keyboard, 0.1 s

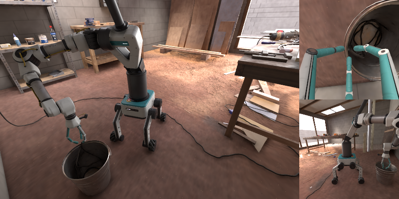R -489 713 656, 0 100 0, 15 0 -99, 29, tips 0 -21 199, 18 10 200, -18 10 200. Base. Camera 1009, -1 52 85, 100 3 0

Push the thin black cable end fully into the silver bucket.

> a1 f6 x9 thumb 0 2 -1 index -3 -1 -2 middle 3 -1 -2
